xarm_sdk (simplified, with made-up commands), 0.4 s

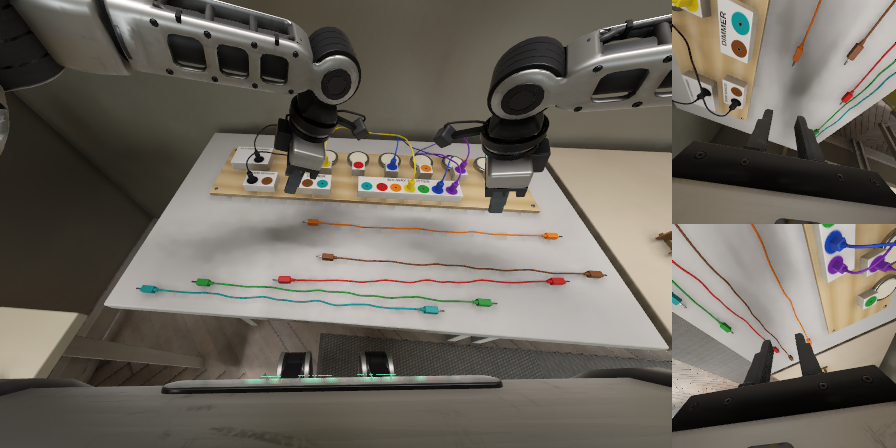R 377 -292 164, 0 -39 -92, 94 -31 13, 32. L 430 81 162, 7 39 -92, -99 -6 -10, 32. Base. Head -1 55. Camera 112 -1 466, 57 -1 -82, -1 -100 0
right.set_servo_cartesian([377.3, -291.9, 163.6, 171.7, 21.7, 68.9])
right.set_gripper_position(245)
left.set_servo_cartesian([430.3, 80.5, 162.4, -173.8, 22.3, -84.3])
left.set_gripper_position(245)
base.move(0.0, 0.0, 0.0)
head.move(-0.8, 55.0)

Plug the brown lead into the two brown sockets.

right.set_servo_cartesian([337.2, -409.9, 131.0, 177.1, 39.7, 78.9])
left.set_servo_cartesian([388.3, 43.3, 130.7, -178.0, 39.5, -92.0])
base.move(0.0, -0.1, 0.0)
